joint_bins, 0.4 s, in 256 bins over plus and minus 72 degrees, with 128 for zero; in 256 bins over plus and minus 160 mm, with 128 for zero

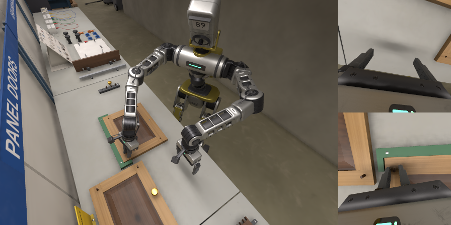R joints 88 8 -106 43 -92 68 -124, 643 -120 37, 25 -8 -97, -30 -95 0, 22. L joints 102 25 -113 65 -72 80 8, 565 180 113, 0 0 -100, -46 -89 0, 110. Torso joints 413. Base. Camera 915 279 825, -59 -33 -73, -50 87 1

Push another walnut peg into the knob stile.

137 140 129 148 129 135 135 52 128 128 128 128 128 128 128 255 128 128 128 128
